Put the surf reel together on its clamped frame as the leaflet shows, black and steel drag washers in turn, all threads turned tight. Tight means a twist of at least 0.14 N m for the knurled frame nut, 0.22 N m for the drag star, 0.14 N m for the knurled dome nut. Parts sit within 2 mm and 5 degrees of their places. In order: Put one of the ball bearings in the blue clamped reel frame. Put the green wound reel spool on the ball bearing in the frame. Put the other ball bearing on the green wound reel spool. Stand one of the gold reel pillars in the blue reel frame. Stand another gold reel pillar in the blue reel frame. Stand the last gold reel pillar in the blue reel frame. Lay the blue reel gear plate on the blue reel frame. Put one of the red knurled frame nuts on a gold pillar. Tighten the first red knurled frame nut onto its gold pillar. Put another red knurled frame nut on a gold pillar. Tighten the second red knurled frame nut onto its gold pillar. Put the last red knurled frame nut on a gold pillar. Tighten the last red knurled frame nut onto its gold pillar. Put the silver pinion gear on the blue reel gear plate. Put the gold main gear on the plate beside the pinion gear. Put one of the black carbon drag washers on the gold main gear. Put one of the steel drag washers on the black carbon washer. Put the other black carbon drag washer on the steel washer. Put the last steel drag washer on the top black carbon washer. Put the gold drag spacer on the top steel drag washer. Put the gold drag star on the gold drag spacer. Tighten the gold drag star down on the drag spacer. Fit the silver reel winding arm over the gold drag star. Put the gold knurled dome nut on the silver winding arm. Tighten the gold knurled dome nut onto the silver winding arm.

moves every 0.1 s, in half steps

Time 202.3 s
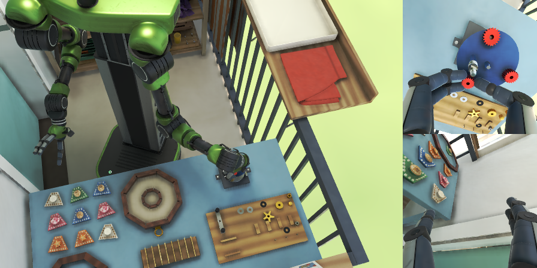C564 R355883408479514403471405492126t500425646i512574647m488574647e370853546 L553896395497600498584504554013t500515629i512486630m488485631e483872443

Li500495500m500495500
Lt500503500
Lm500499500
hold
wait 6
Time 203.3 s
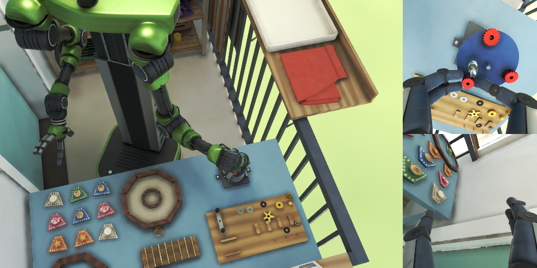C564 R355883408479514403471405492126t500425646i512574647m488574647e370853546 L553895396497600498584504554022t500520629i512481631m488481631e483872443

L482500508503502497500
L471498511505502494500
L479500499
L499500483
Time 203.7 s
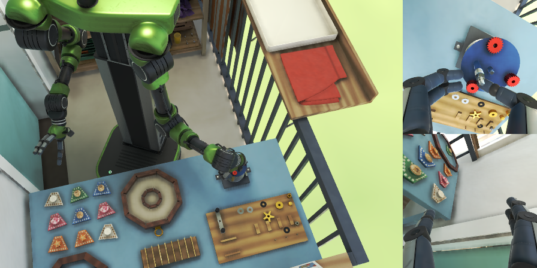C564 R354883408479514403471405492126t500425646i512574647m488574647e370853546 L550895396500600500585500553022t500520629i512481631m488481631e481873444

L511502467
L508502459
L491502456
L470502462t500497499
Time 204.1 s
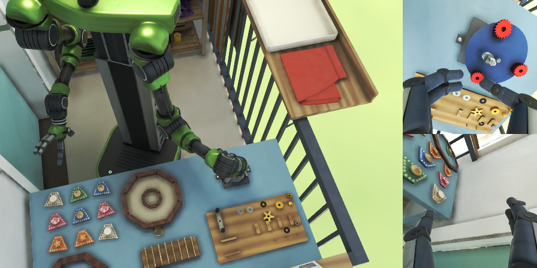C564 R355883408479514403471405492126t500425646i512574647m488574647e370852546 L552895391500600500585500553026t500524631i512481631m488481631e483872441

L450502478t500495499
L438502500t500493498
L448502536t500492497
L474502563t500495498
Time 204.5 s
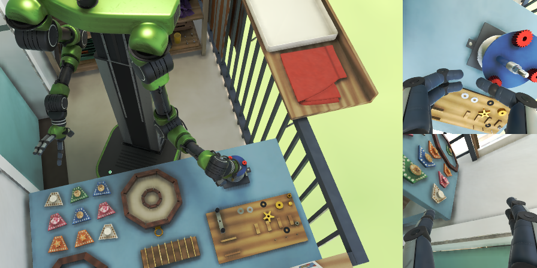C564 R354883408479515403471405492126t500425646i512574647m488574647e370853546 L544895391500600501585500553020t500518629i512481631m488481631e480872443

L514502556t500499499
L544504532500500500500t500502501
L551504504t500503501
L545502484
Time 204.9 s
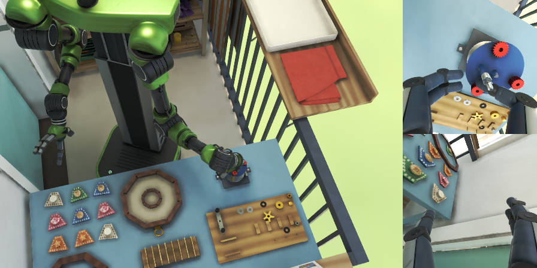C564 R355883408479514403471405492126t500425646i512574647m488574647e370853546 L549895396500600501585500553021t500519629i512481631m488481631e480873445

L530500468
L514502458
L493502455
L472502460
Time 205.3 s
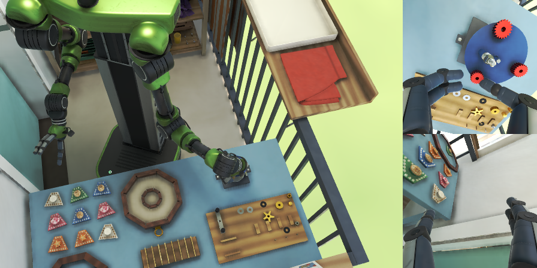C564 R355883408479514403471405492126t500425646i512574647m488574647e370852546 L552895391500600500585500553026t500524631i512481631m488481631e483872441

L451502476t500495499
L438502500t500493498
L448502536t500493497
L471502563t500495498
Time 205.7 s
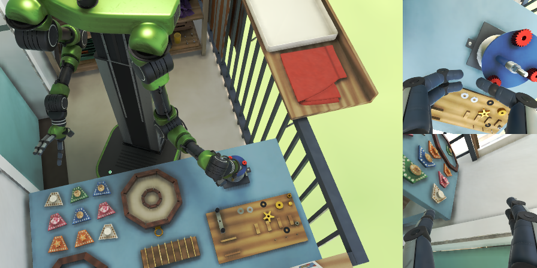C564 R354883408479515403471405492126t500425646i512574647m488574647e370853546 L544895391500600501585499553020t500518629i512481631m488481631e480872443

L511502556t500499499
L541504532t500501501
L551504504t500503501
L546504483
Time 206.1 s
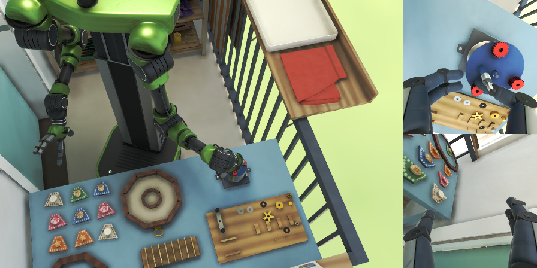C564 R355883408479514403471405492126t500425646i512574647m488574647e370853546 L549896396500600501585500553021t500519629i512481631m488481631e480873445

L530500468
L514502458
L493502455
L472502460t500497499
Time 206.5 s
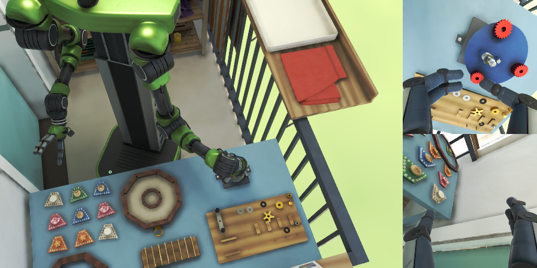C564 R355883408479514403471405492126t500425646i512574647m488574647e370853546 L552895391500600500585500553026t500524631i512481631m488481631e483872441

L450502478t500495499
L438502500
L446502535t500493498
L471502563t500495498
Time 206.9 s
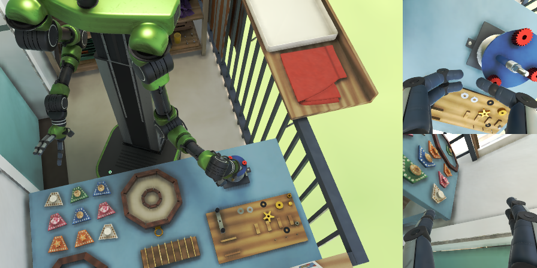C564 R354883408479515403471405492126t500425646i512574647m488574647e370852546 L544895391500600501585499552020t500518629i512481631m488481631e480872443

L511502556
L542504534t500501500
L551504504t500502501
L545504487
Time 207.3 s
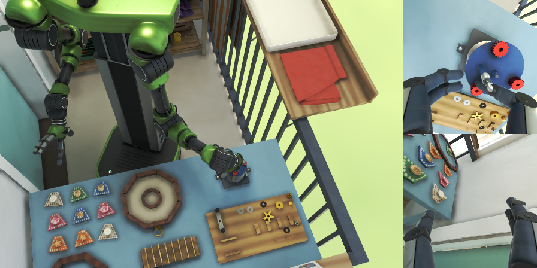C564 R355883408479514403471405492126t500425646i512574647m488574647e370853546 L549896396500600501585500553020t500519629i512481631m488481631e480873445

L529500483t500502501
Lt500501500
L507502490
hold
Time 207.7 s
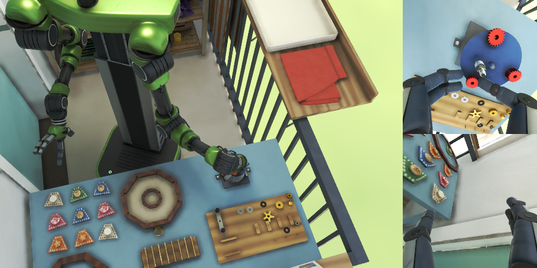C564 R355883408479514403471405492126t500425646i512574647m488574647e370853546 L552896394500600500585500553023t500522630i512481631m488481631e482872443

hold
Lt500498499
L498502496
L498502485
L496502472t500497499
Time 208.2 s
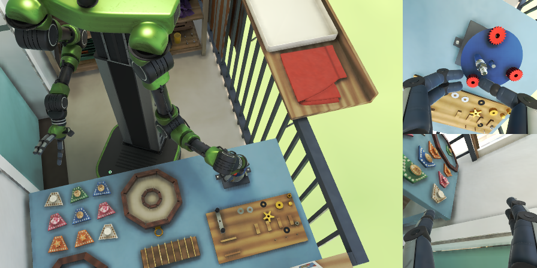C564 R355883408479514403471405492126t500425646i512574647m488574647e370853546 L552896394500600500585500553024t500522630i512481631m488481631e483872442

L484502464
L469502466t500496499
L448502479t500495498
L436502501t500493498
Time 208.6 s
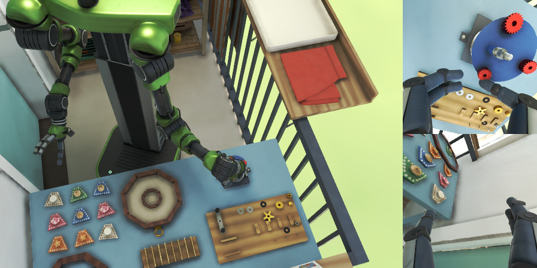C564 R355883408479514403471405492126t500425646i512574647m488574647e370853546 L550896388500600500585500553025t500523631i512481631m488481631e483872440

L448502536t500494498
L476502562t500497499
L515502555t500501500
L542502534t500502501
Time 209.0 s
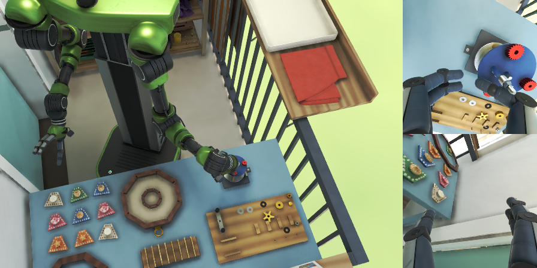C564 R354883408479514403471405492126t500425646i512574647m488574647e370853546 L544896395500600500585500553019t500517628i512481631m488481631e478873446

L551502504t500503501
L545502484
L530502468
L514502458
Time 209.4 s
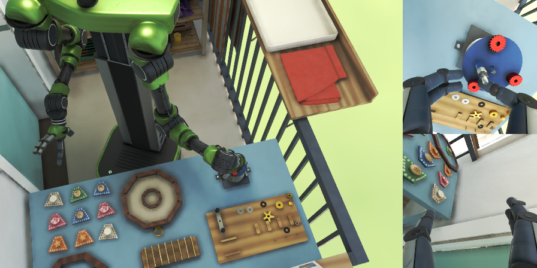C564 R354883409479514403471405492126t500425646i512574647m488574647e370853546 L551896395500600500585500553023t500522630i512481631m488481631e482872443

L493502455
L472502460
L451502476t500495498
L438502500t500493497
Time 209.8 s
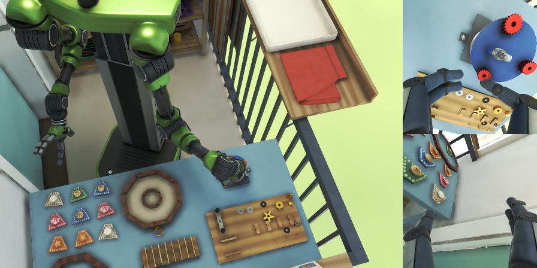C564 R355883408479514403471405492126t500425646i512574647m488574647e370853546 L550896388500600500585500553027t500526631i512481631m488481631e483872441

L446502535t500492497
L470502565t500494498
L509502558
L542504534t500501501
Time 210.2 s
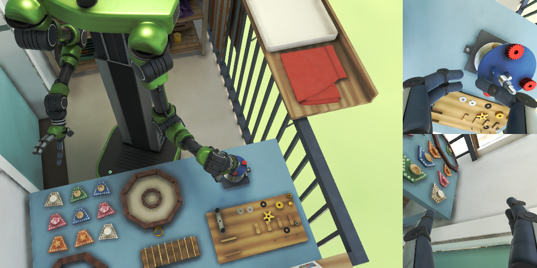C564 R354883408479514403471405492126t500425646i512574647m488574647e370853546 L544896395500600500585500553019t500517628i512481631m488481631e478873446

L551504504t500503501
L546504483
L529500469
L512500457
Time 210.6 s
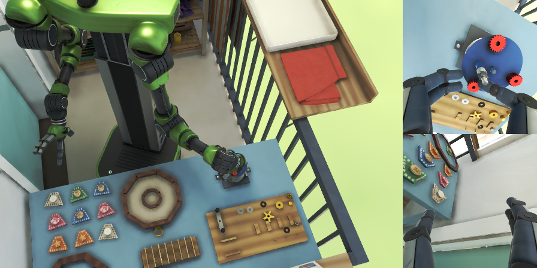C564 R355883408479514403471405492126t500425646i512574647m488574647e370853546 L551896395500600500585500553023t500521630i512481631m488481631e482872444

L493502455t500499500
L472502460
L451502476t500495499
L438502500t500493498
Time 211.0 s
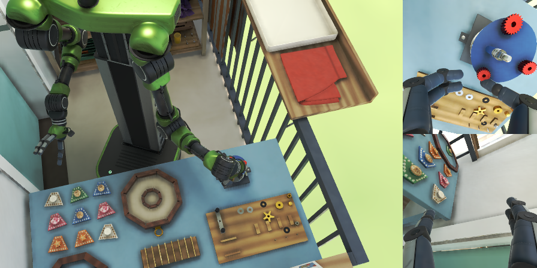C564 R355883408479514403471405492126t500425646i512574647m488574647e370853546 L550896389500600500585500553028t500526632i512481631m488481631e483872441

L446504535t500491497
L469504566t500493497
L510502563
L543502545t500501500
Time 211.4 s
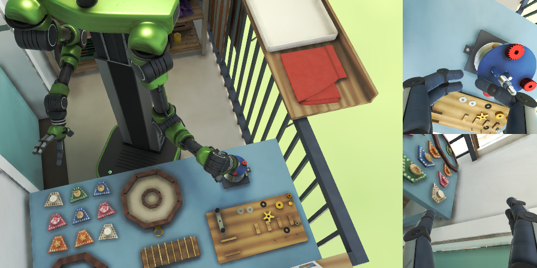C564 R354883408479514403471405492126t500425646i512574647m488574647e369853546 L544896395500600500585500553018t500517628i512481631m488481631e478873446

L557502515497498503500t500503501
L555502494497498506500
L538500489496498504500
hold
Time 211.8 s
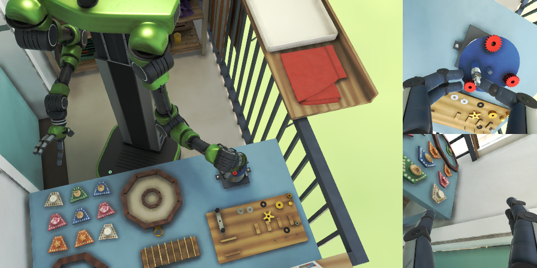C564 R355883408479514403471405492126t500425646i512574647m488574647e370853546 L552896396498600499584502553021t500519629i512481631m488481631e482872444

hold
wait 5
L499502499
hold
hold
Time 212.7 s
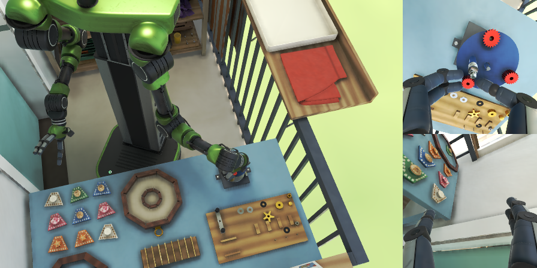C564 R355883408479514403471405492126t500425646i512574647m488574647e370853546 L553896396498600498584503554021t500520629i512481631m488481631e483872443

L482502505501500499500
L471502508504502496500
L480502498
L501500482
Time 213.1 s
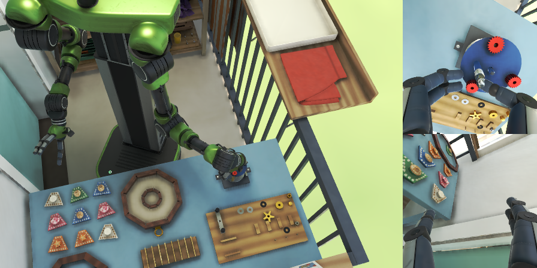C564 R355883408479514403471405492126t500425646i512574647m488574647e370853546 L550896396499600500585501553021t500520629i512481631m488481631e481873445

L510502466
L507502457
L491502456
L472502460t500496499
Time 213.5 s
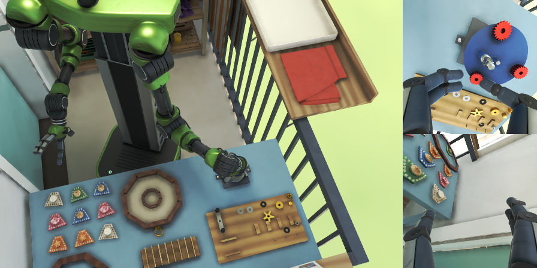C564 R355883408479514403471405492126t500425646i512574647m488574647e370852546 L552896391500600500585500553026t500524631i512481631m488481631e483872441

L450502478t500494498
L436502501
L450502536t500494498
L477500560t500497499
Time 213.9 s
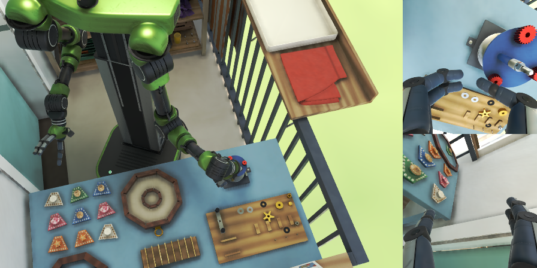C564 R354883408479515403471405492126t500425646i512574647m488574647e370853546 L544896389500600500585500553020t500518629i512481631m488481631e480873443

L516502553t500501500
L544502532t500502501
L551502504
L545502484
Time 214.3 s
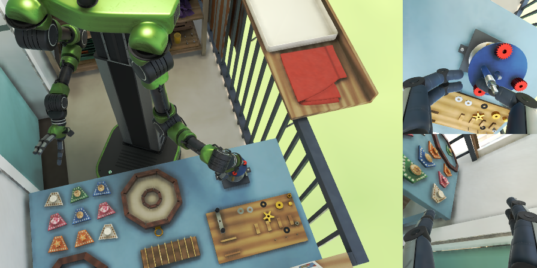C564 R354883408479514403471405492126t500425646i512574647m488574647e370853546 L548896396499600500585501553020t500519629i512481631m488481631e480873445

L530500468t500502501
L514502456
L494502454t500498499
L479502458t500496498
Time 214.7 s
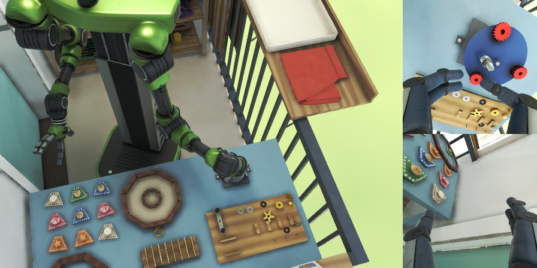C564 R355883408479514403471405492126t500425646i512574647m488574647e370852546 L552896392499600500585501553027t500525631i512481631m488481631e483872441

L487502469t500494497
L506502484t500493497
L522502509t500494497
L529502530500498500500t500498500
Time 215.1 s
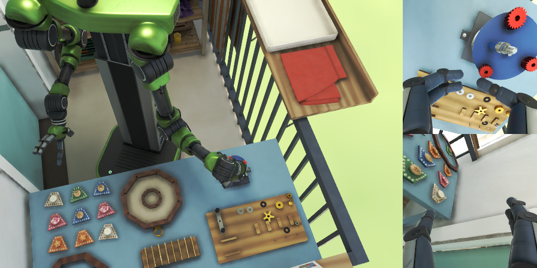C564 R354883408479514403471405492126t500425646i512574647m488574647e370853546 L552896388499600500585500553021t500519629i512481631m488481631e484871439

L521502536500490500500t500501501
L508502529500480500500
L497500521500472500500
L494500516500468500500
